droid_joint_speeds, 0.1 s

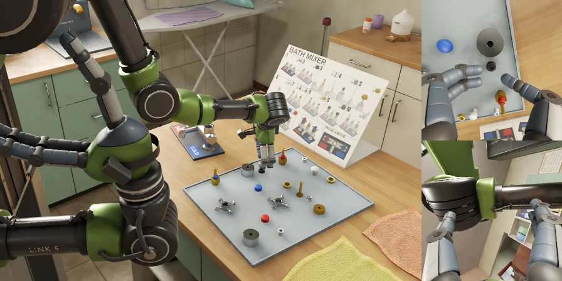R joints 2 -44 135 0 95 0, 76 -220 1464, -72 3 69, -69 2 -72, 126, tips 0 -75 146, 12 74 147, -12 74 147. L joints 16 12 68 -41 -73 -93, 502 412 902, 0 0 -100, -5 100 0, 28, tips 0 23 129, 12 -22 131, -12 -22 131. Torso joints 843. Base. Camera 220 -660 1666, 10 84 -53, 99 -11 0

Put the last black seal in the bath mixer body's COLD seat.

[0.01, 0.00, 0.00, 0.00, 0.00, 0.01, 0.00, 0.000, 0.000, 0.000, 0.000, 0.000, 0.000, 0.000, 0.000, 0.000, -0.01, 0.08, -0.33, -0.06, 0.18, 0.18, 0.78, 0.000, 0.000, 0.000, 0.000, 0.000, 0.000, 0.000, 0.000, 0.000, 0.000, 0.000, 0.000, 0.00]
